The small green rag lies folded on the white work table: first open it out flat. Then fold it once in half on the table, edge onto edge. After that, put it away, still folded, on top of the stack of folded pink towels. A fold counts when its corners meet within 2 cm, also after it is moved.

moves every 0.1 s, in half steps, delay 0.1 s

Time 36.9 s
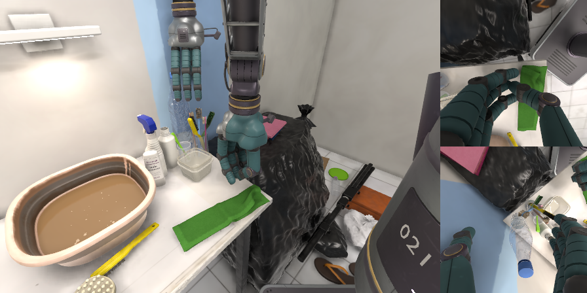C533 R470557462500600500497500400202t500381732i537616735m500616735r463616735e543401410 L512612386498600502554503416000t500502727i537500731m500482738r463500730e511439312

Lt500508503i500493503m500509497r500493504
L500496500t500509503i500494502m500507497r500494502
Lt500506502r500497501
L502496499500500500500
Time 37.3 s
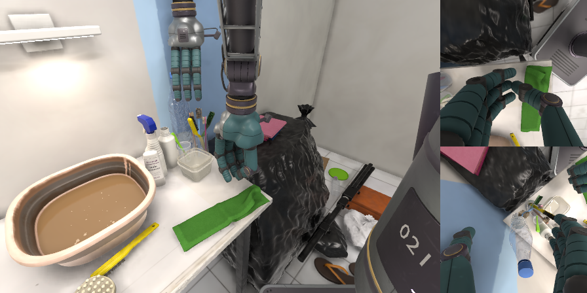C533 R470557462500600500497500400202t500381732i537616735m500616735r463616735e543401410 L512613387498600503554503416000t500509729i537494734m500485737r463493734e511440312

Lt500503501i500498500m500503498r500498500
Lt500507502i500494501m500498499r500494501
Lt500511502i500490501m500494499r500490501
Lt500510501i500490501m500493500r500491501
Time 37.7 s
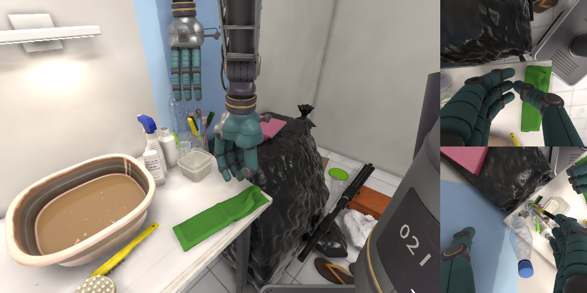C533 R470557462500600500497500400202t500381732i537616735m500616735r463616735e543401410 L512613387498600502554503416003t500516731i537488735m500485735r463488734e511440312

Lm500495500r500494500
Lt500502500i500498500m500499500r500498500
Lt500503500i500497500m500498500r500496500
Lt500501500r500497500
Lt500504500i500495500m500496500r500495500
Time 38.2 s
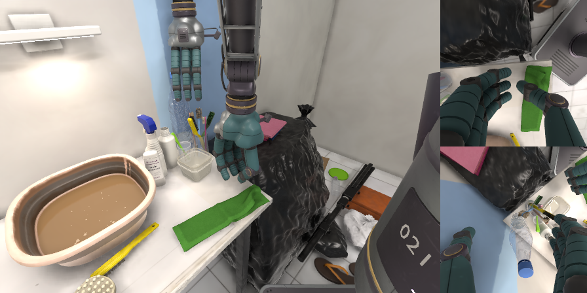C533 R470557462500600500497500400202t500381732i537616735m500616735r463616735e543401410 L512613387498600502554503416014t500522731i537482735m500480735r463482735e511440312

Lr500496500
hold
hold
hold
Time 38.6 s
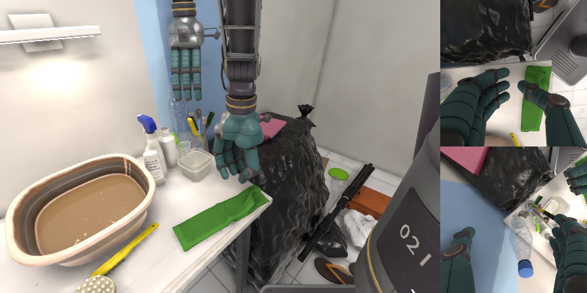C533 R470557462500600500497500400202t500381732i537616735m500616735r463616735e543401410 L512613387498600502554503416021t500526732i537477735m500477735r463477735e511440312

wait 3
L507492488
L512486478501500502500
L517484457505498504500
L521486438508498504500
